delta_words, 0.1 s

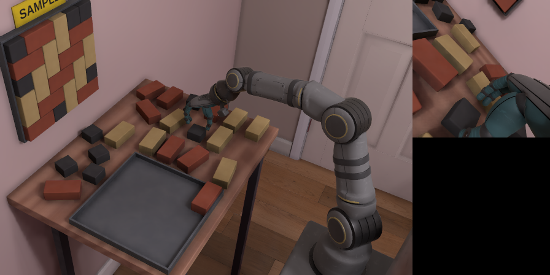R 40 886 1078, -1 100 1, -90 -1 44, 49, tips 13 8 105, 18 70 106, 4 70 105. Base. Camera 940, 5 66 75, 100 -7 0

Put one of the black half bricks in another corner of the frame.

R left 2 down 18 tipaway 0 close 1t500500500i500500500m500500500
